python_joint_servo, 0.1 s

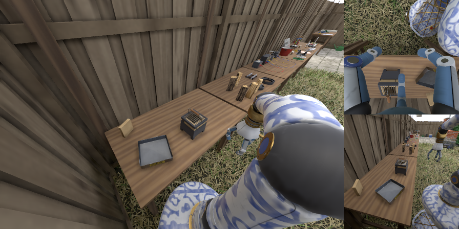R joints 33 -2 -2 117 0 65 -132, 334 -188 285, 0 0 -100, -13 99 0, 85, tips 0 -56 147, 42 24 147, -42 24 147. Torso joints 502. Base. Camera 23 148 773, 74 -2 -67, -3 -100 0
arm.servo_j([0.570, -0.040, -0.028, 2.045, -0.003, 1.134, -2.296])
arm.gripper.move(0.085)
arm.move_thumb(0.000, -0.056, 0.147)
arm.move_index(0.042, 0.024, 0.147)
arm.move_middle(-0.042, 0.024, 0.147)
torso.move(0.502)
base.move(0.000, 0.000, 0.000)

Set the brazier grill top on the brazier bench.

arm.servo_j([0.570, -0.041, -0.029, 2.047, -0.002, 1.133, -2.297])
arm.gripper.move(0.067)
arm.move_thumb(0.000, -0.048, 0.147)
arm.move_index(0.032, 0.018, 0.147)
arm.move_middle(-0.032, 0.018, 0.147)
